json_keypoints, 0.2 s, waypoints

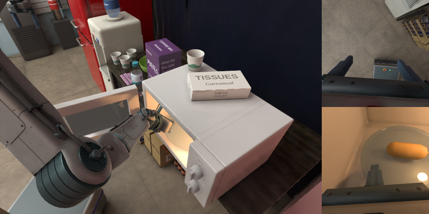R 393 -633 752, 64 -38 -67, -50 -86 0, 0. L 725 239 1009, 0 0 -100, 0 -100 0, 110. Camera -179 -728 1393, 71 17 -69, 22 -98 -2
{"right": {"points": [316.2, -587.7, 832.2, 398.4, -624.4, 752.3, 388.4, -641.7, 752.4]}, "left": {"points": [724.6, 238.9, 1128.9, 724.6, 174.2, 1008.7, 724.6, 304.2, 1009.0]}}

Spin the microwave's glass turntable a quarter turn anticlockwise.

{"right": {"points": [317.2, -588.7, 827.4, 399.5, -625.4, 747.5, 389.4, -642.7, 747.6]}, "left": {"points": [724.7, 239.3, 1128.8, 724.7, 174.4, 1008.7, 724.7, 304.4, 1008.9]}}
